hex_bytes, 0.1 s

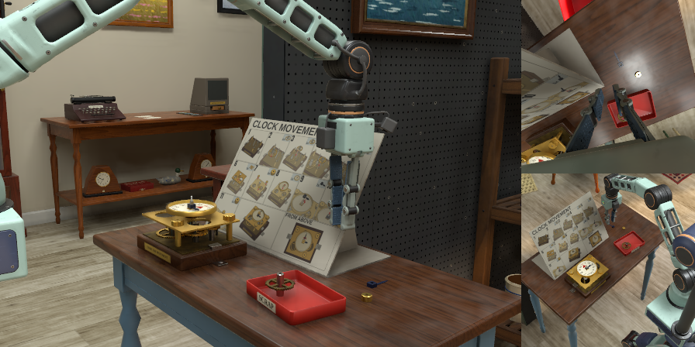R 151 270 982, 0 100 0, 42 0 -91, 24. Base. Camera 395, 0 19 98, 100 -1 0

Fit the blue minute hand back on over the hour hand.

86A8C28787FC7FB725D39800800800
